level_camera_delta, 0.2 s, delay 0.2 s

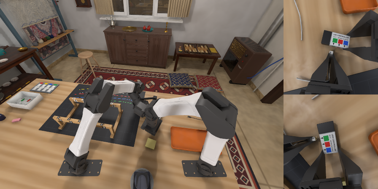R 82 633 387, 6 98 20, 85 5 -52, 40. L 60 631 449, 47 84 -26, -50 1 -86, 9. Camera 1508, 0 71 71, 100 0 0

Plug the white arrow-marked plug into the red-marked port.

R500500500500500500490 L497492502502501498491
